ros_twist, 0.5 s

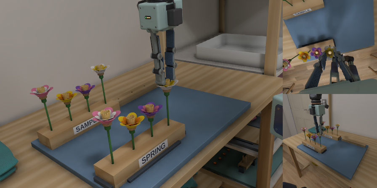R 382 237 212, 0 0 -100, 41 -91 0, 29. Base. Camera -259 545 470, 86 -32 -40, -38 -92 -10

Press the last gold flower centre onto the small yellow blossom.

twist: {linear: {x: 0.102, y: 0.029, z: 0.100}, angular: {x: 0.00, y: 0.00, z: 0.00}}
gripper: {position: 0.076}
cmd_vel: {linear: {x: 0.000, y: 0.000}, angular: {z: 0.000}}
